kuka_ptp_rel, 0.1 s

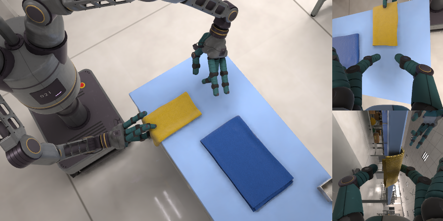R joints 8 110 6 81 -74 -68 -21, 546 350 748, 34 94 0, 0 0 100, 72, tips 0 -50 232, 37 164 207, 0 50 235, -37 164 206. L joints 39 51 -38 75 47 73 -92, 495 695 935, 22 -50 -84, -97 0 -25, 49, tips 0 40 231, 37 -164 206, 0 -37 234, -37 -161 209. Torso joints 213. Camera 1093 176 2396, -34 17 -93, 54 84 -5

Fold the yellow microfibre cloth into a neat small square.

R: PTP_REL {A1 0.02, A2 -0.08, A3 -0.02, A4 0.06, A5 -0.02, A6 0.00, A7 0.03}
R: GRIP(67.9)
R: SET_middle({middle_x 0.0, middle_y -1.1, middle_z -0.2})
L: GRIP(50.0)
